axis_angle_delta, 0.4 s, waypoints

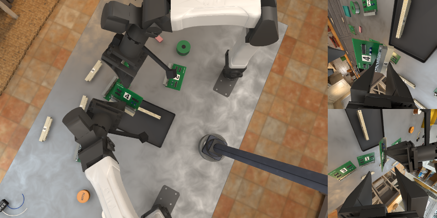R 344 -53 194, 23 58 -78, -13 81 57, 62. L 341 31 119, 29 -66 -69, 10 74 -67, 29. Camera 164 73 866, 7 -14 -99, -88 -47 0

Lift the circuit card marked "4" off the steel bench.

right position: 0.1 0.4 0.4; rotation: 0.28 0.26 -0.93 2.5; gripper: 6.5
left position: 0.2 -0.4 0.2; rotation: -0.48 0.36 0.80 2.7; gripper: 2.6
